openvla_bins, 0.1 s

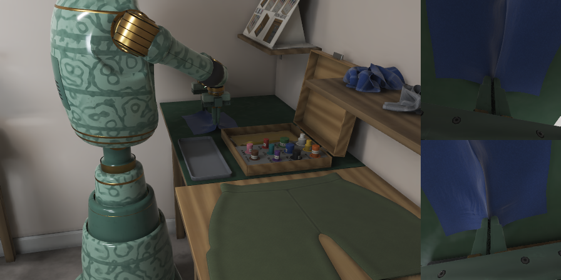R 24 -77 1734, 1 93 38, 97 -10 21, 2. L -26 -148 1913, 0 92 38, -97 9 -22, 2. Base. Camera 630, -1 -92 -38

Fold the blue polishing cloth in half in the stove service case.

128 119 124 128 128 128 2 128 119 125 128 128 128 7 128 128 128
